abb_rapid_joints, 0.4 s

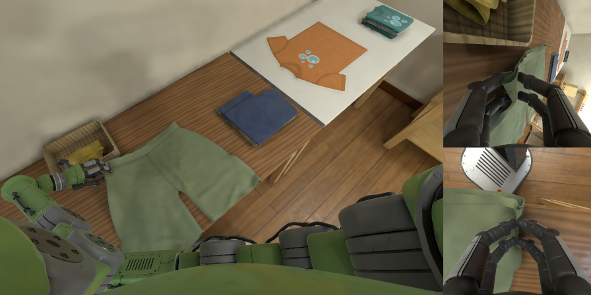R joints -88 14 34 31 28 -94 -15, 97 285 18, 0 0 -100, -66 75 0, 0, tips 18 -7 148, 18 5 146, -18 4 146, -18 -7 147. L joints 56 12 32 27 87 -116 100, 454 411 71, 46 -66 -60, 33 -50 80, 0, tips 18 4 144, 18 -12 144, -18 -8 141, -18 7 140. Torso joints 829. Base. Head -5 62. Camera 95 -2 856, 47 -4 -88, -9 -100 0
T_ROB_R: MoveAbsJ [-88.1,13.5,34.4,30.7,28.1,-93.9,-15.3], vmax, fine, tool0;
T_ROB_R: g_MoveTo 0.0;
T_ROB_R: Set_thumb [18.2,-6.7,148.2];
T_ROB_R: Set_index [18.4,5.4,146.0];
T_ROB_R: Set_middle [-18.4,4.0,146.2];
T_ROB_R: Set_ring [-18.4,-7.2,147.5];
T_ROB_L: MoveAbsJ [55.6,12.3,31.9,27.0,87.4,-115.7,100.0], vmax, fine, tool0;
T_ROB_L: g_MoveTo 0.0;
T_ROB_L: Set_thumb [17.8,4.3,143.8];
T_ROB_L: Set_index [18.4,-11.5,143.9];
T_ROB_L: Set_middle [-18.4,-8.4,141.0];
T_ROB_L: Set_ring [-18.4,7.3,140.4];
Set_torso [828.7];
Set_base [0.0,0.0,0.0];
Set_head [-5.1,62.0];

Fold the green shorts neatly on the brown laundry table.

T_ROB_R: MoveAbsJ [-86.5,6.1,40.9,36.0,31.3,-96.5,-16.3], vmax, fine, tool0;
T_ROB_R: Set_thumb [18.7,24.9,127.8];
T_ROB_R: Set_index [18.4,-32.2,119.1];
T_ROB_R: Set_middle [-18.4,-34.4,117.6];
T_ROB_R: Set_ring [-18.4,32.4,118.3];
T_ROB_L: MoveAbsJ [55.6,12.3,31.9,27.1,87.4,-115.7,100.1], vmax, fine, tool0;
T_ROB_L: Set_thumb [18.3,-8.5,136.2];
T_ROB_L: Set_index [18.4,3.0,137.2];
T_ROB_L: Set_middle [-18.4,4.6,134.8];
T_ROB_L: Set_ring [-18.4,-4.7,134.2];
Set_base [-0.1,0.1,0.0];
